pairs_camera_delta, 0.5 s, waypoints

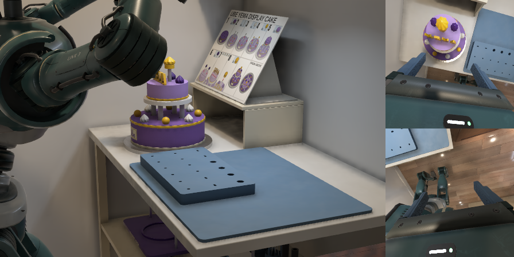R -101 -117 1161, 1 97 26, 36 24 -90, 110. L -152 -254 1843, 31 86 41, 37 29 -88, 110. Base. Camera 557, -1 -97 -26

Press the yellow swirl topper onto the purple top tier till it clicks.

done
